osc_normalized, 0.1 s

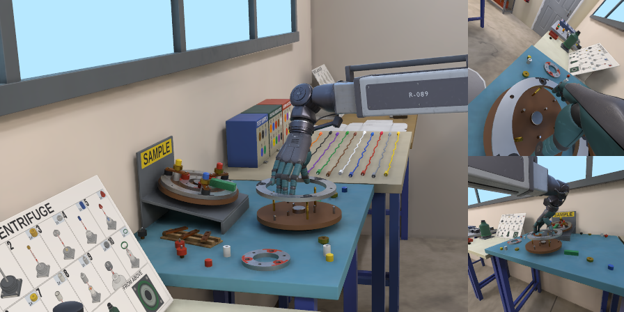R 535 -102 939, -2 -10 -100, 20 98 -10, 93, tips 8 -11 120, 21 124 105, 4 127 108, -13 124 106, -31 120 82. Base. Camera 248 1480 1369, 27 -94 -21, -96 -27 -4

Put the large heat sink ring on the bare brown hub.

[-0.007, 0.013, -0.044, 0.003, 0.000, 0.006, -1.00, 0.000, 0.000, 0.000, 0.000, 0.000, 0.000, 0.000, 0.000, 0.000, 0.000, 0.000, 0.000, 0.000, 0.000, 0.000, 0.000, 0.000, 0.000]
